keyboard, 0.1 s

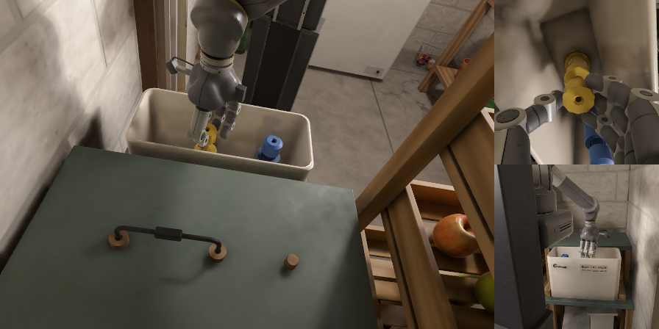R 3 514 509, 1 100 0, 41 0 91, 37, tips 0 -29 175, 30 20 176, 0 31 178, -30 20 176. Camera 1392, 13 76 63, 98 -17 0

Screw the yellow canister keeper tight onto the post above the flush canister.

> a1 e11 x15
